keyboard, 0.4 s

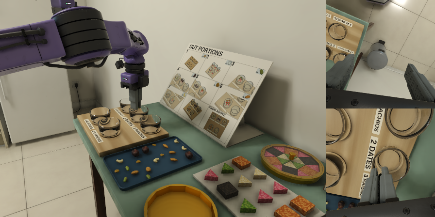R -89 329 766, 0 100 -1, 56 0 83, 7. L -351 110 891, 0 100 0, -68 0 73, 94. Base. Camera 413, 1 41 91, 100 -3 0

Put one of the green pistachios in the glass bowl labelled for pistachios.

R> a24 f1 w59 q2 x2
